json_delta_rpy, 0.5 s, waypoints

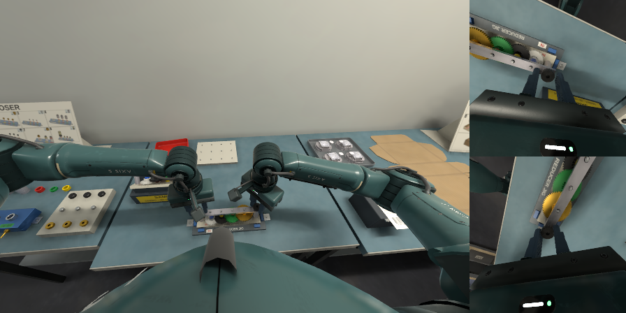R 348 -95 86, 0 0 -100, 77 64 0, 23. L 348 90 87, 0 0 -100, -12 99 0, 32. Base. Camera 111 -6 541, 71 -5 -70, -7 -100 0

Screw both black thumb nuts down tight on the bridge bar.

{"right": {"position": {"x": 0.1, "y": 1.6, "z": 0.1}, "rotation": {"roll": 0.2, "pitch": 0.0, "yaw": 0.4}, "grip": 0.35}, "left": {"position": {"x": -0.7, "y": 0.1, "z": 0.2}, "rotation": {"roll": 0.0, "pitch": 0.4, "yaw": 61.5}, "grip": 0.00}, "base": {"forward": 0.0, "left": -0.2, "turn_left": 0.0}}
